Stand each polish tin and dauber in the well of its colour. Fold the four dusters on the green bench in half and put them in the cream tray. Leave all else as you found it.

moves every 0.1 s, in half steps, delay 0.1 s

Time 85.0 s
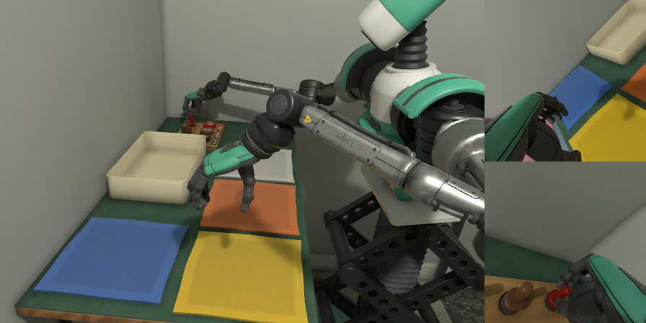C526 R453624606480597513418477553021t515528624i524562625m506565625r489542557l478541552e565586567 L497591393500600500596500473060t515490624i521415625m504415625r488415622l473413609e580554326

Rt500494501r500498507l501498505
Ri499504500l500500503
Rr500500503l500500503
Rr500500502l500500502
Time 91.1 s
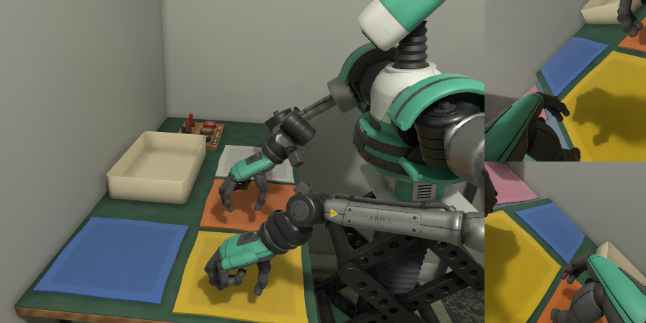C526 R508621430499600500400499493050t515515624i524579625m506579625r490540566l478539560e536598512 L505625376500600500597500475053t515486625i524418625m506420625r490460566l479461560e597551325

R509522469 L502506498t500494499i500503500m500503500r500500499l500500499
R504510486 Lt500499500m500501500r499500500
R503504494
L500498500
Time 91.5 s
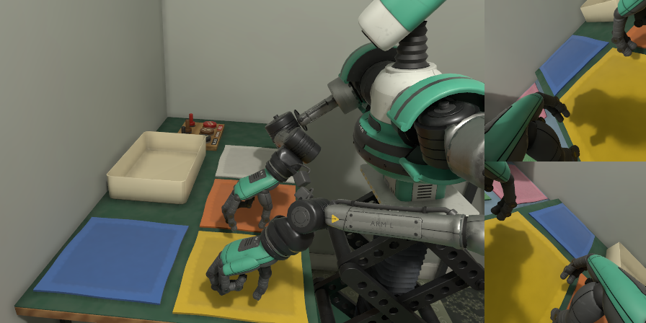C526 R510625424500600500400500492050t515515624i524579625m506579625r490540566l478539560e537599509 L506626375500600500597500475048t515484624i524421625m506421625r490460566l478461559e597551325

Ll501500500
Lr501500500
R500500500 L500502500
R500504500 L500504500
R502510500 L502508502
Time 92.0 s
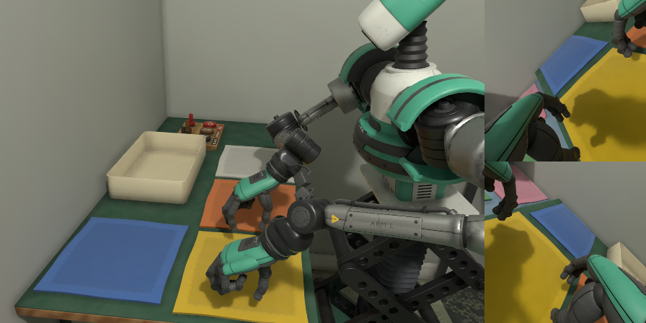C526 R510625424500600499400500492050t515515624i524579625m506579625r490540566l478539560e537599509 L506626375500600500597500475050t515486625i524421625m507421625r490460566l479461559e597551325

R502516500 L504512503
R502522500 L503518505
R504524501 L503522505
R504524501 L501522504
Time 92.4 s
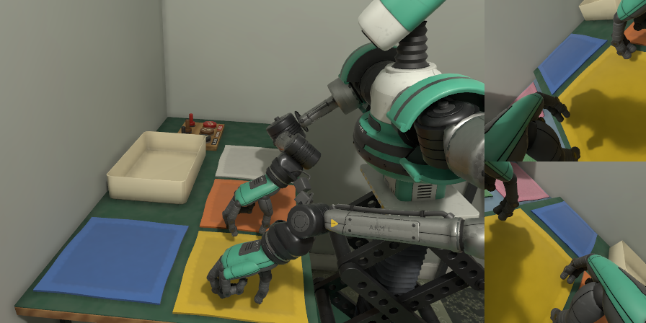C526 R510629424500600499400500492050t515515624i524579625m506579625r490540566l478539560e538600509 L506630376500600500597500475050t515486625i524421625m507421625r490460566l479461559e596552325

R504522501 L502518502
R502516500502498500500 L502512502
R500510500 L502508500
R500504498500500500500 L500504500
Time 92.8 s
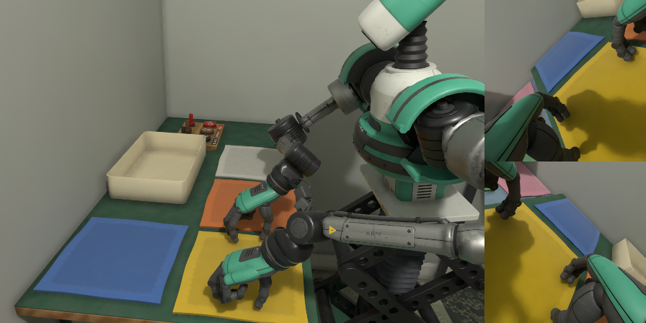C526 R511633424500600500400500491050t515515624i524579625m506579625r490540566l478539560e539601510 L507633376500600500597500475050t515486625i524421625m507421625r490460566l479461559e595553325

L500502500
hold
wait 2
R500502500 L500500500
R500504500 L500504500
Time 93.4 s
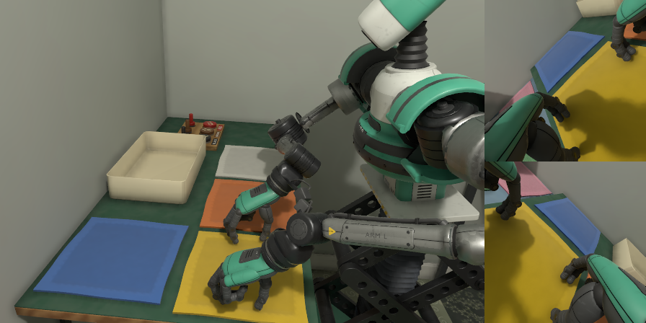C526 R511633423500600500400500492050t515515624i524579625m506579625r490540566l478539560e539602509 L506633376500600500597500475050t515486625i524421625m507421625r490460566l479461559e595553325

R500506502 L500506500
R500506502 L500506500
R500506500 L500506500
R502506500 L500506500
